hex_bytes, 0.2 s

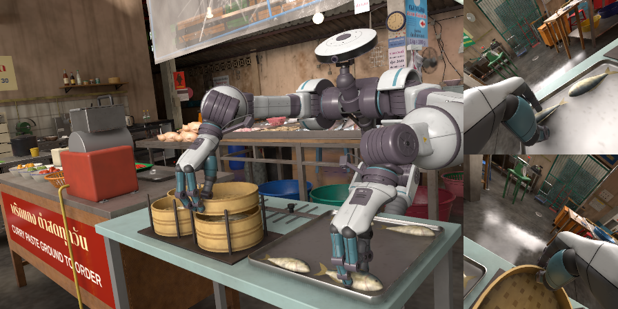R -101 249 875, -1 100 -2, -71 -2 -70, 0, tips 21 49 152, 31 67 154, 7 68 154. L 199 353 666, 0 100 1, 72 0 69, 21, tips 22 -29 153, 23 -87 155, 9 -54 93. Base. Camera 379, -2 15 99, 99 11 0

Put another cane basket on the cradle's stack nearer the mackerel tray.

8037FE87D800800800FFF8008008008008008008008008007DA8757EA800800800D2A800800800800800800800800800800800800
